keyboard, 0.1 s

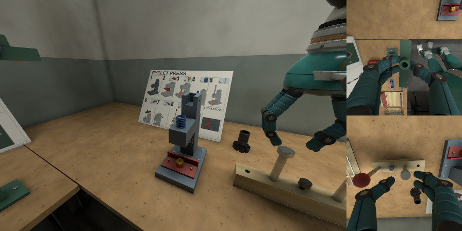R 232 128 187, 0 100 0, -90 0 43, 40, tips 0 -29 146, 12 28 147, -12 28 147. L -279 -30 201, -1 100 -1, 87 1 -49, 14, tips 0 16 145, 12 -15 146, -12 -15 146. Base. Head 11 23. Camera 283, 0 39 92, 100 0 0

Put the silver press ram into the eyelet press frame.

R> f3 L> x14
